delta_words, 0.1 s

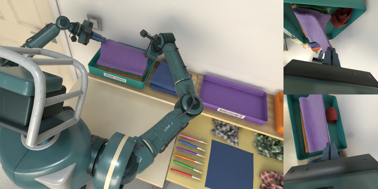R 71 693 793, -32 80 51, 30 -43 85, 3. L -156 687 869, 88 47 9, 13 -41 90, 3. Base. Camera 1167, 5 80 60, 100 -7 0

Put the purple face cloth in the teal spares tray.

R right 6 down 10 away 15 tipaway 1 close 1 L right 5 down 10 away 15 tipaway 1 ccw 2 tipleft 1 open 1
